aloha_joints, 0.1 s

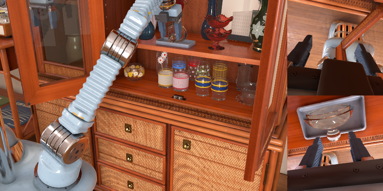R joints 6 26 24 36 -35 103 -1, 571 -332 884, 31 0 -95, 0 -100 0, 56. L joints -35 13 -13 58 -17 115 15, 425 202 904, 0 0 -100, 0 -100 0, 94. Torso joints 197. Camera -570 -865 1190, 79 46 -41, 50 -87 -2
[-0.603, 0.228, -0.231, 1.021, -0.304, 2.010, 0.259, 1.00, 0.097, 0.460, 0.423, 0.627, -0.604, 1.790, -0.014, 0.60, 0.197]

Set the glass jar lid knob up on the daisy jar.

[-0.603, 0.227, -0.231, 1.021, -0.304, 2.011, 0.259, 1.00, 0.064, 0.543, 0.406, 0.519, -0.635, 1.844, -0.041, 0.60, 0.197]
